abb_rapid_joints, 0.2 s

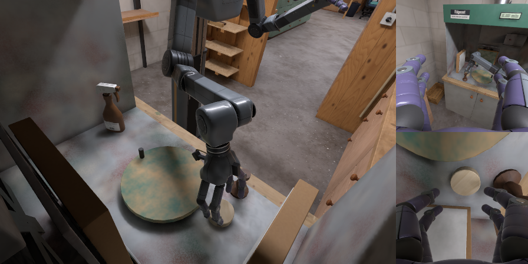R joints 12 24 21 83 21 -83 -114, 614 -633 85, 33 -7 -94, -3 100 -8, 94, tips 22 -56 176, 22 57 176, -22 57 176, -22 -57 176. L joints -1 28 5 131 -82 63 -132, 487 40 525, 34 -94 -7, -94 -34 5, 151, tips 22 88 176, 22 -88 176, -22 -88 176, -22 88 176. Torso joints 854. Camera 729 -941 641, -45 58 -68, 75 66 7
T_ROB_R: MoveAbsJ [11.9,23.6,20.6,83.4,21.3,-83.5,-114.4], vmax, fine, tool0;
T_ROB_R: g_MoveTo 93.6;
T_ROB_R: Set_thumb [22.1,-56.2,176.2];
T_ROB_R: Set_index [22.1,56.5,176.2];
T_ROB_R: Set_middle [-22.1,56.5,176.2];
T_ROB_R: Set_ring [-22.1,-56.6,176.2];
T_ROB_L: MoveAbsJ [-1.3,28.1,4.7,130.9,-82.5,62.8,-132.5], vmax, fine, tool0;
T_ROB_L: g_MoveTo 151.3;
T_ROB_L: Set_thumb [22.1,87.6,175.9];
T_ROB_L: Set_index [22.1,-87.7,175.8];
T_ROB_L: Set_middle [-22.1,-87.7,175.8];
T_ROB_L: Set_ring [-22.1,87.7,175.8];
Set_torso [853.5];

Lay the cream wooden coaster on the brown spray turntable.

T_ROB_R: MoveAbsJ [14.2,24.8,21.1,79.9,24.9,-86.7,-116.1], vmax, fine, tool0;
T_ROB_R: g_MoveTo 94.0;
T_ROB_R: Set_thumb [22.1,-56.3,176.3];
T_ROB_R: Set_index [22.1,56.9,176.4];
T_ROB_R: Set_middle [-22.1,56.9,176.4];
T_ROB_R: Set_ring [-22.1,-56.9,176.4];
T_ROB_L: MoveAbsJ [-1.3,28.1,4.8,130.9,-82.4,62.9,-132.5], vmax, fine, tool0;
